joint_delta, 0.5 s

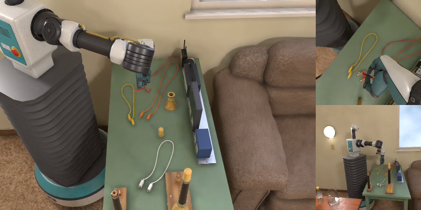R joints -36 93 130 75 -68 8, 211 -398 893, -63 -35 -69, 53 46 -71, 0, tips 18 34 107, 19 55 108, 7 45 63, -10 42 56, -22 42 51. Torso joints 380. Base. Camera -580 -967 1922, 56 33 -76, 52 -86 1

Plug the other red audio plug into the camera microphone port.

R457639461515621888499t501506497i501496498m500500500r500499501l500500500 B500500500
